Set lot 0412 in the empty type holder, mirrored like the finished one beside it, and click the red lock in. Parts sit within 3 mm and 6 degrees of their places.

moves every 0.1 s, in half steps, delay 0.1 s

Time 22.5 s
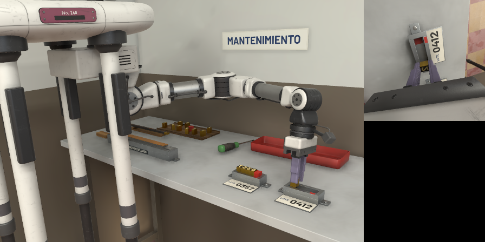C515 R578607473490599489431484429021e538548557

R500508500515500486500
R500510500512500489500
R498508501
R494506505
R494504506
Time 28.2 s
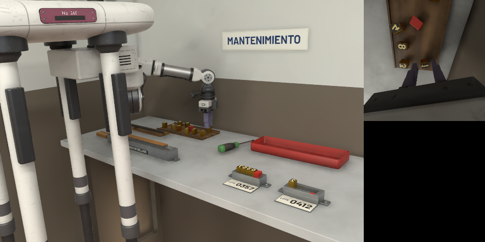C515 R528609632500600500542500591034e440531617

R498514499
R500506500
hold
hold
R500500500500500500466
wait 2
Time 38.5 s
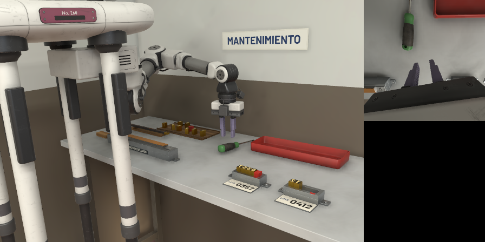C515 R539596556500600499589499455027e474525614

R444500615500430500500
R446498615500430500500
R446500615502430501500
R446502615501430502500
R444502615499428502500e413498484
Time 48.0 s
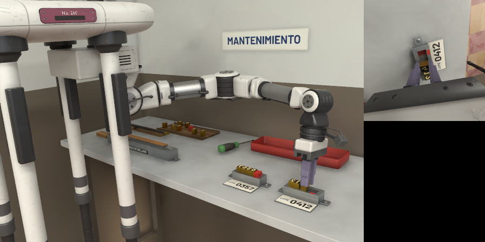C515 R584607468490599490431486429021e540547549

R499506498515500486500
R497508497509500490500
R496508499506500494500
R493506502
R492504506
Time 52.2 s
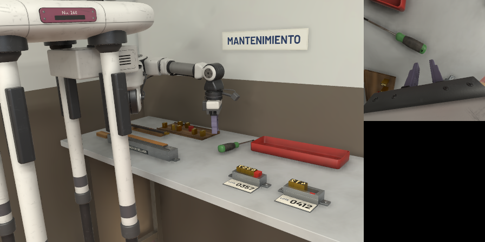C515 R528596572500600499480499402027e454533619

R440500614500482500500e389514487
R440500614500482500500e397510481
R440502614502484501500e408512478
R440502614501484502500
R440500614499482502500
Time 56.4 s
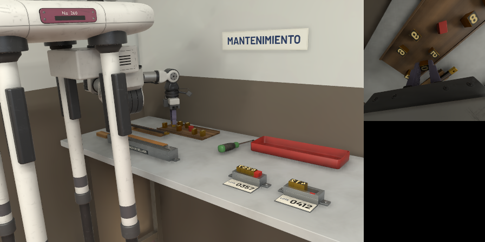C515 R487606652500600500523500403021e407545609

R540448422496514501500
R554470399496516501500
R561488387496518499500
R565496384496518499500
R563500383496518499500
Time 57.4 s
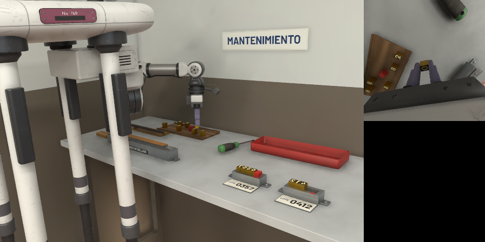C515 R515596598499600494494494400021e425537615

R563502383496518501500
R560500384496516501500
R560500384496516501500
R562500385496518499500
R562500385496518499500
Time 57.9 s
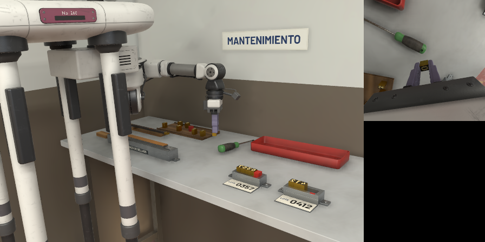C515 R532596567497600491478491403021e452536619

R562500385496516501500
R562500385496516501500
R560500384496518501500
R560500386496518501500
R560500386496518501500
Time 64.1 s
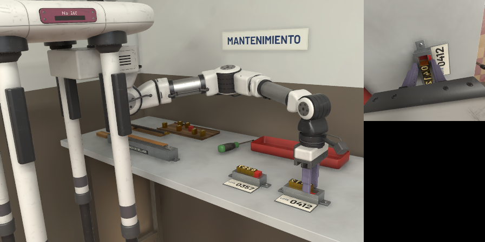C515 R585609465501600500430500428034e540542544

R494464505
R486448525500504500500
R478442552500506500500
R466454584499508502500
R455474606501510502500
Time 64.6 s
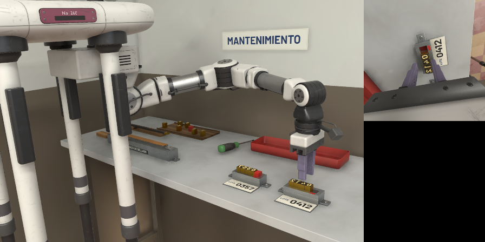C515 R583600471501600500429500430034e538536550

R450490617502510501500
R448496618500510500500
R448500618499510502500
R448500618499510502500
R448500616499510502500
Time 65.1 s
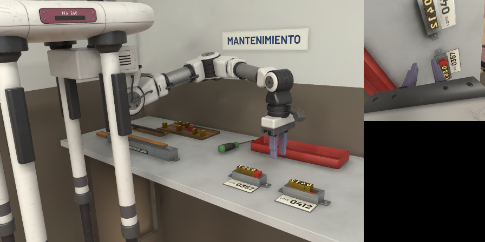C515 R570596500501600500423501436034e525532578

R448500616499510502500
R448502618501510502500
R449502618502510501500
R450500617500508500500e397510571
R448500616499508502500e390512565
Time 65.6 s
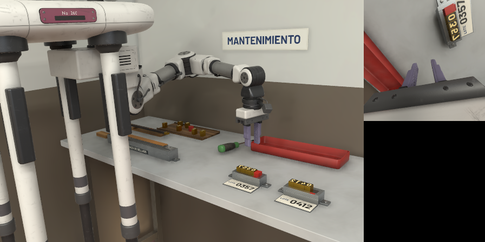C515 R557596531501600500417501444034e502531602

R448500616499510502500e387512556
R450500617502510501500e383512548
R450500617502510501500
R448500616499510502500
R448500616499510502500
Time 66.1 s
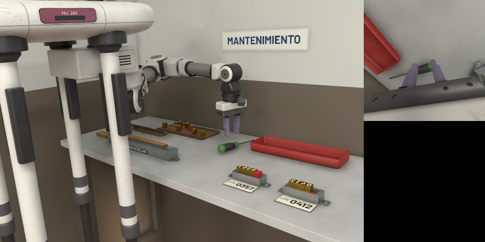C515 R543596561501600500413501451034e471535617

R448500616500510500500
R450500617502510501500
R450500617502510501500
R450502617500510500500
R448502616500508500500
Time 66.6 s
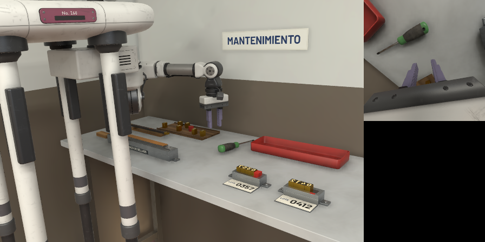C515 R530596592500600500409500459034e443538619

R448500616500508500500
R449500614502510501500
R451504615502510501500
R451508613500510500500
R457516602499510502500
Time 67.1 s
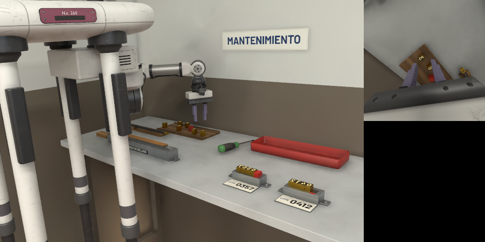C515 R516596622501600500406501467034e426541616

R464524583501508502500
R475532555502506501500
R486532531
R493524515
R499514504500502500500
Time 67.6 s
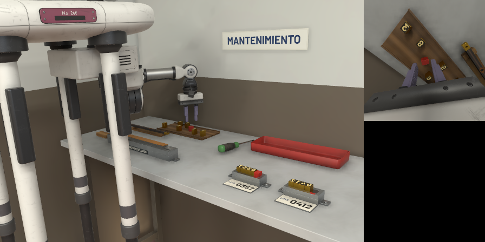C515 R508603641500600500404500473034e421545615

R500506500
hold
hold
R502510499
R502520499
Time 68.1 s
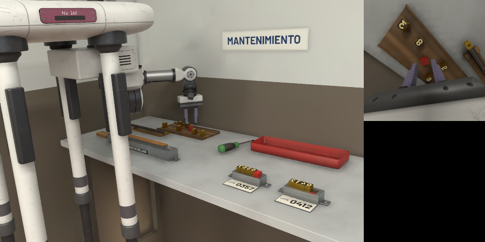C515 R508605642500600500403500474034e421546615

R500526500
R500526500
R500520500
R500514500
R500508500e500510500
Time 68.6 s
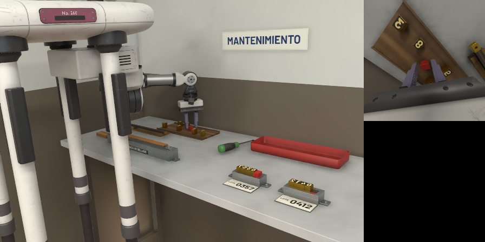C515 R508611642500600500403500474034e422548615

R500504500
R500500500500498500500
R500498500502498501466
hold
hold
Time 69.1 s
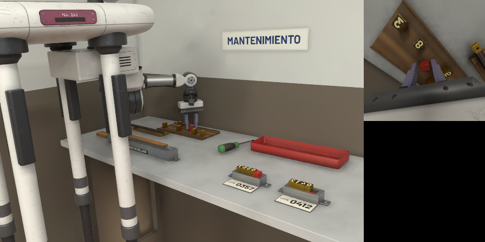C515 R508611642500600501404500473034e422550615

hold
hold
hold
hold
hold
R500480500
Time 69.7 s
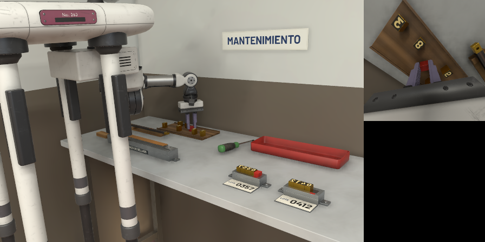C515 R508611642500600501404500473021e422549615

R501456496
R509438478499498502500
R520434454499494502500
R536448421499492504500
R548470397499492504500
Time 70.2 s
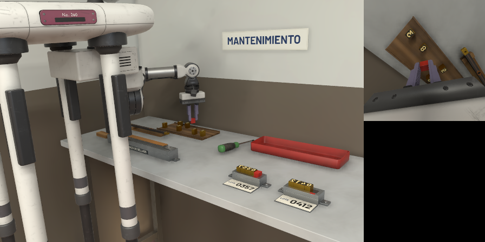C515 R511599635499600501404499470021e423543615

R554486385497490503500
R554496383497490503500
R554500383497490503500e567494514
R554500383499490504500e573498514
R554500383499490504500e583496510
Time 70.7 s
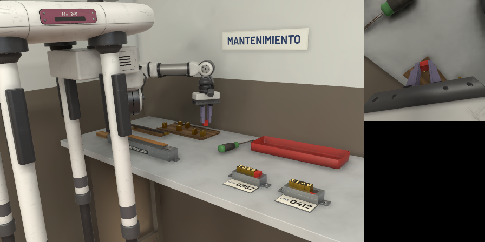C515 R525596605495600499408495462021e436539618

R552502382497490503500e586492505
R554500383498490501500
R554500383498490501500
R555500381499490504500
R554500383497490503500
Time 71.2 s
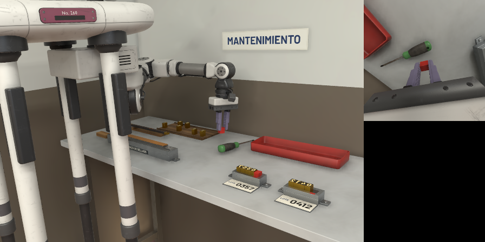C515 R539596574493600497411492454021e460536619

R554500383497490503500
R552500382498490501500
R553500380498490501500
R554500383498492501500
R554500383497490503500
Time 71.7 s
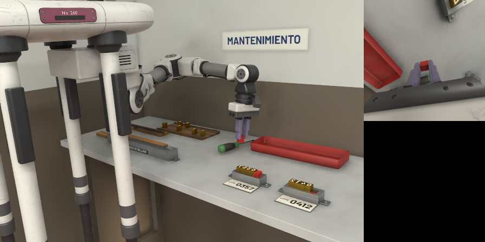C515 R553596543490599494416489447021e490534610

R554500383497490503500
R554500383498490501500
R554500383498490501500
R552502382498490501500
R552502382498490501500
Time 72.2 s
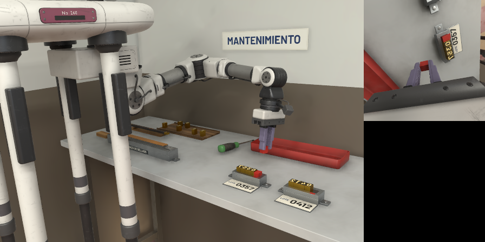C515 R567596512488599491422485439021e516534591

R555500381498490501500
R555500381497490503500
R554502383498490501500
R553504387498492501500
R548506397498492501500
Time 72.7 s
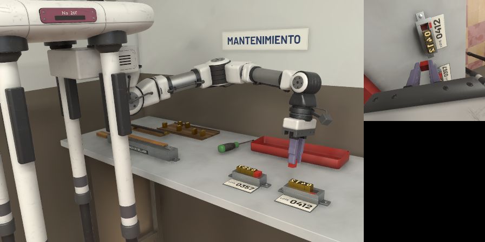C515 R581597480486598488428481433021e534537563

R541512414498492501500
R531518438498494499500
R520520460
R513516479498498499500
R507512492
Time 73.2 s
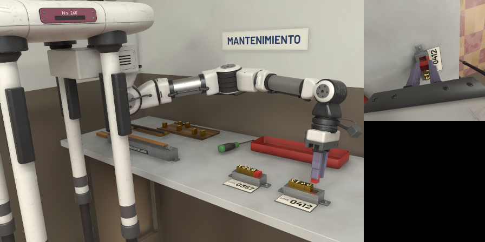C515 R589600462485598486432479430021e541541541

hold
hold
hold
R499502502
R498506501
R498510501
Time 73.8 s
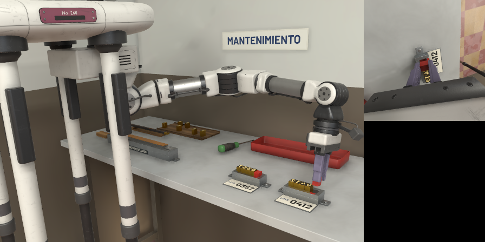C515 R590601462485598485432479430021e541542540

R498512499
R498512501
R497510503
R496510505
R496510505
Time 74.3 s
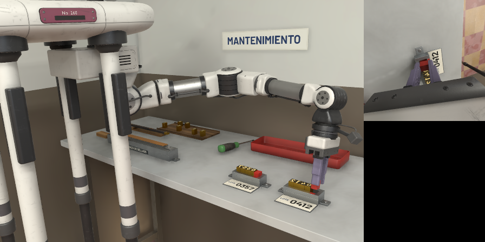C515 R589604462485598485432479430021e541543541

R498512501
R499510502
R501508504
R503504505503500497500
R503504505509500492500
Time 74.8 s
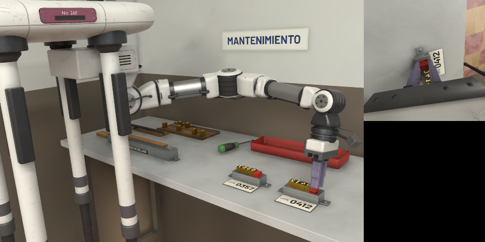C515 R589607463485598485432479430021e541544542

R501504504514500488500
R501506502517500484500
R501508502517500484500
R502508501514500488500
R501510498511500491500
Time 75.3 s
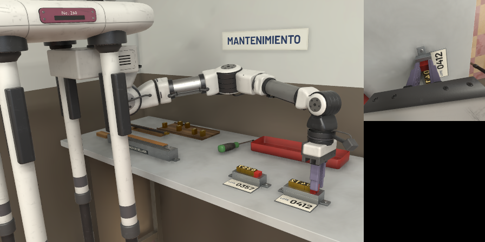C515 R589608463496600495431494428021e541540540

R502510499
R500508500
R500506500
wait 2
R500512500
R500518500
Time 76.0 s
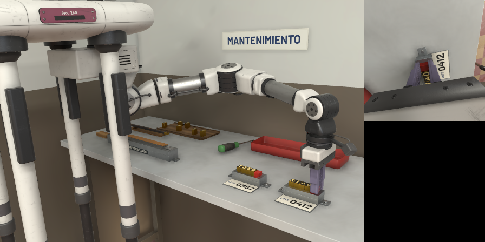C515 R589609462500600500430500428021e541540538

R500522500
R500528500
R500530500
R500532500
hold
hold
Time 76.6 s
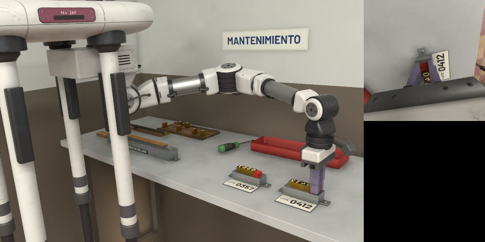C515 R589609462500600500431500428021e541540538

R502516501
R502504501
R500500500
R500498500
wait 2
R500500500500500500513
hold
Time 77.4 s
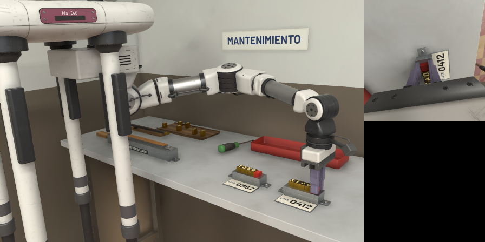C515 R589609462500600500431500428021e541540538

hold
R500498500
R500484500
R500464500
R500442500
R500428500
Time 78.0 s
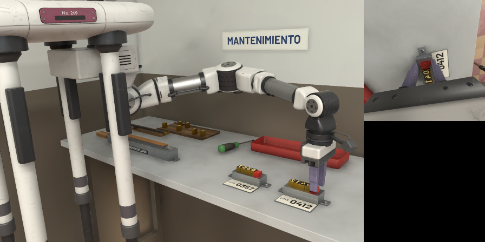C515 R589606462500600500431500428034e541538538

R502424501
R500430500
R500446500
R500460500
R500478500
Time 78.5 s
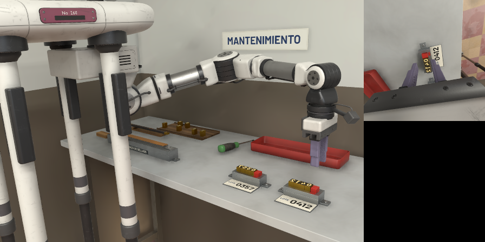C515 R589588462500600500430500428034e539529538

R500488500
hold
hold
hold
hold
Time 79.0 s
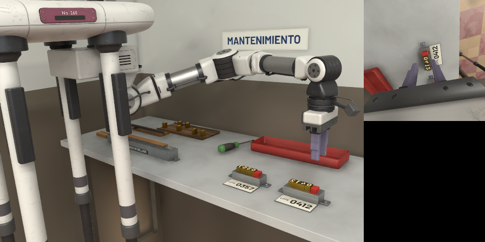C515 R589585462500600500430500428034e539528537

hold
hold
hold
hold
hold
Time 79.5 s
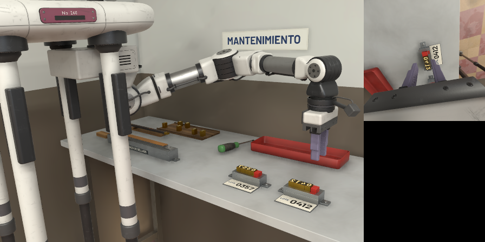C515 R589585462500600500430500428034e539528537

hold
hold
hold
hold
hold
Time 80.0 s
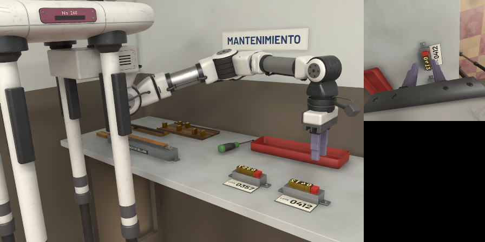C515 R589585462500600500430500428034e539528537

done
